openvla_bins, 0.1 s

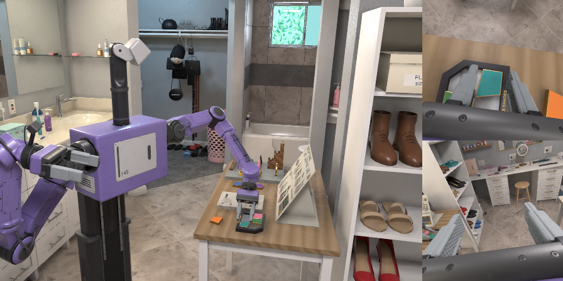R -319 70 912, 98 21 -1, -8 30 -95, 94. L 146 337 1554, -18 89 -41, -97 -8 24, 46. Base. Camera 809, 1 -96 -28

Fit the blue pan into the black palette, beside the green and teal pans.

128 128 128 128 128 128 255 129 120 130 128 114 124 199 128 128 128
